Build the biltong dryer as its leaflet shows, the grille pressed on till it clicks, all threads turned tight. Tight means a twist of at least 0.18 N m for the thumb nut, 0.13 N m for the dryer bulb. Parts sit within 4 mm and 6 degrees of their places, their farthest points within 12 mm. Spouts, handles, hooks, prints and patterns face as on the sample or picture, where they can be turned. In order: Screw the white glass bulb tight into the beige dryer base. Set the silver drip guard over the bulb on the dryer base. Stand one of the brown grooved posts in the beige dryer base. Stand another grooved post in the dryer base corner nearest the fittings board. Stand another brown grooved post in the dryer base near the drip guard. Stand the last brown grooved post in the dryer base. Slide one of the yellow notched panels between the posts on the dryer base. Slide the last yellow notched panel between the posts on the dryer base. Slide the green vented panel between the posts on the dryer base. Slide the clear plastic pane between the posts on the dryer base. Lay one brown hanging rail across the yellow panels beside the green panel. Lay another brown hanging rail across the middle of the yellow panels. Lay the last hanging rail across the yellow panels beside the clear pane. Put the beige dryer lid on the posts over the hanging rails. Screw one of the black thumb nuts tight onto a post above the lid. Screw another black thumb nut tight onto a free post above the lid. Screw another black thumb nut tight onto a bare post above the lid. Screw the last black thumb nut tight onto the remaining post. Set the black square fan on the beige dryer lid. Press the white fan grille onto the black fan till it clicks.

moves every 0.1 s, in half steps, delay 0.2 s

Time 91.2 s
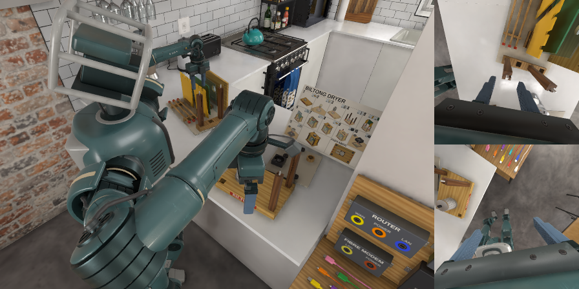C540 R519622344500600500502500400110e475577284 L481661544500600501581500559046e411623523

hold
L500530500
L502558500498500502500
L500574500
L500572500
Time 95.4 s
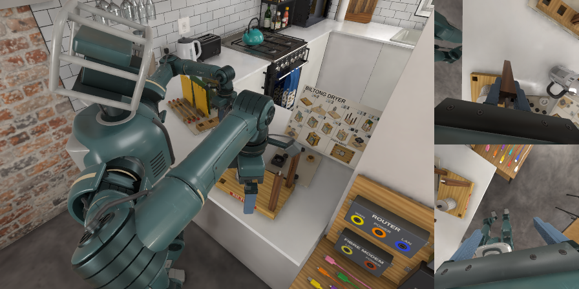C540 R520622344500600500502500400110e475578285 L512672478500600500568500573024e458625526

L495502393500492500500
L489502392498490500500
L486502396498488498500e583496454
L487510414
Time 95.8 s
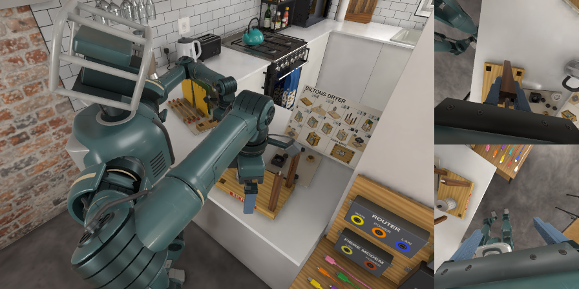C540 R520622344500600500502500400110e475578285 L512672456500600500564500577024e476626519

L491516437500498500500
L494514466
hold
L500500500
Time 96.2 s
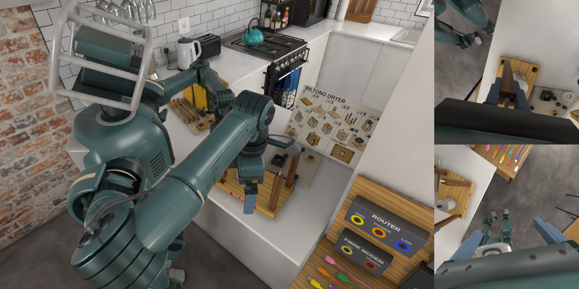C540 R519622344500600500502500400110e475578285 L509674439500600500561500579024e488627511

hold
L500502500500502500500
L500508500
L498516500
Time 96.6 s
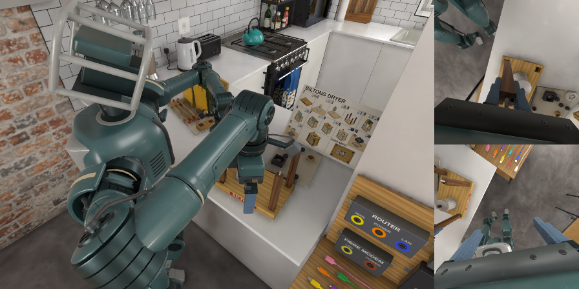C540 R519622344500600500502500400110e475578285 L509675439500600500561500579024e488627511

L498520498
L500518498
hold
L500504500
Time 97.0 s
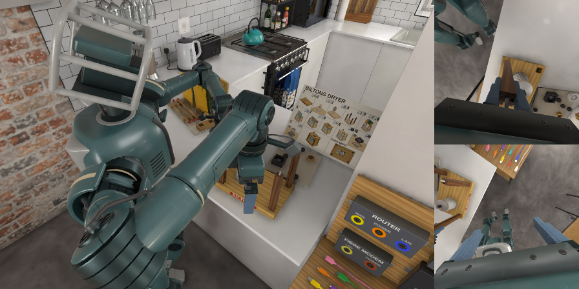C540 R519622344500600500502500400110e475578285 L509678438500600500562500579024e488628511

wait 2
L500512500
L500518500
L500526500
L500532500
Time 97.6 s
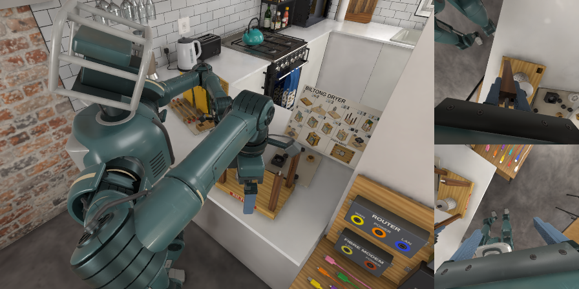C540 R519622344500600500502500400110e475578285 L509679438501600500562500579024e488629511

L500536502
L500538502
L500538502
L500538502
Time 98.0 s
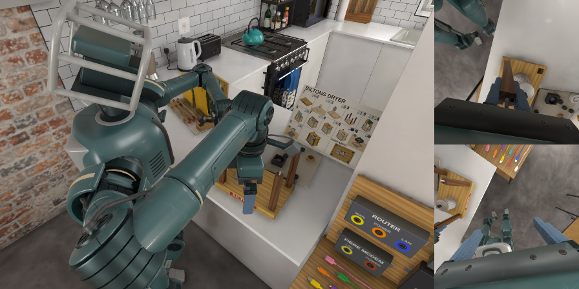C540 R519622344500600500502500400110e475578285 L509682438501600500562500579024e488630511

L500532500
hold
hold
L500512500
L500502502
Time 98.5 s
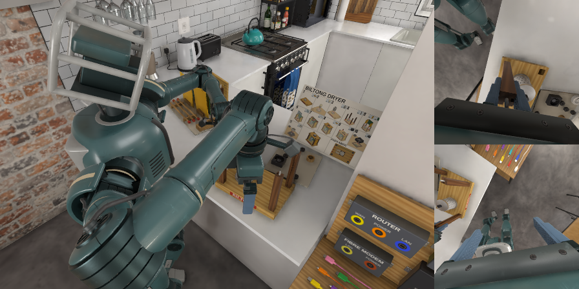C540 R519622344500600500502500400110e475578285 L509683438501600500562500579024e488631511

L500498500
hold
hold
hold
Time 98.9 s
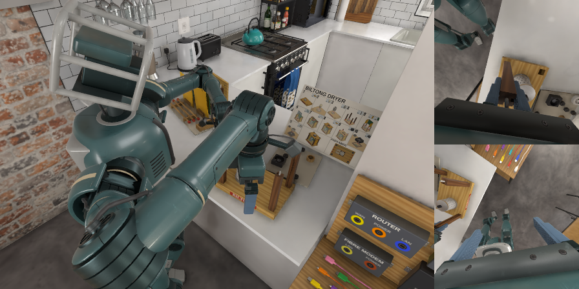C540 R520622344500600500502500400110e475578285 L509683438500600500562500579024e488631511

L500498500500500500522
hold
hold
hold
hold
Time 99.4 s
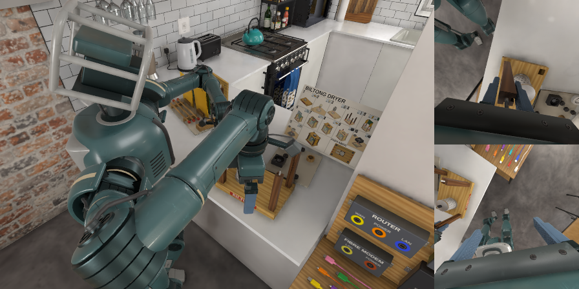C540 R519622344500600500502500400110e475578285 L509683438501600500562500579040e488631511

hold
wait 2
L500470500
L500440500
L500424500
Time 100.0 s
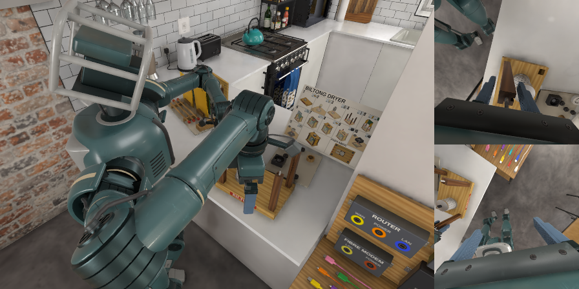C540 R519622344500600500502500400110e475578285 L509683438501600500562500579046e488631511

Re500500500 L500428502e500462500
L499436516
L499446538500502500500
L499468571500506502500
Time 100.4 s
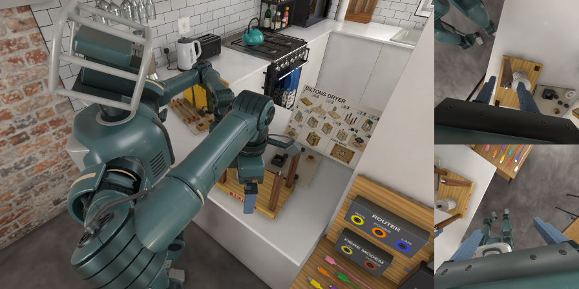C540 R519622344500600500502500400110e475578285 L509668439501600500562500579046e488623511

L500488600500510502500
L499500616500510500500
L499502616500510500500
L500500614500510500500
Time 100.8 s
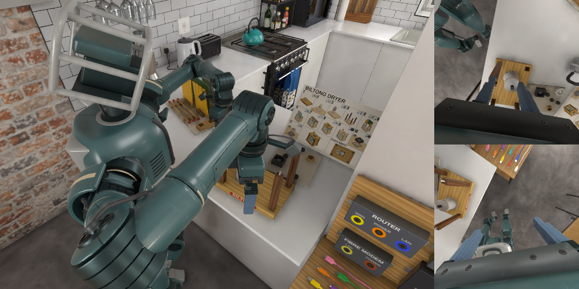C540 R520622344500600500502500400110e475578285 L509662455500600499566501575046e471623522

L500500614502510500500
L499500616502510500500
L499500616502510500500
L499500616500510500500
